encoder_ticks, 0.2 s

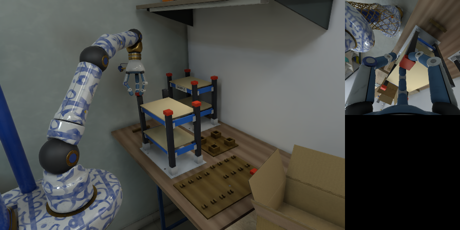R joints -35 39 7 51 -7 107 41, 455 293 306, -18 -22 -96, 98 -4 -18, 31, tips 0 -24 147, 20 12 147, -20 12 147. Torso joints 574. Base. Camera 36 -731 649, 47 79 -40, 84 -53 -7
1648,2489,2123,2627,1967,3266,2511,31,0,-24,147,20,12,147,-20,12,147,574,0,0,2048

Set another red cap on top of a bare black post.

1659,2421,2126,2736,1976,3167,2515,16,0,-24,147,13,10,146,-14,11,145,574,0,0,2048
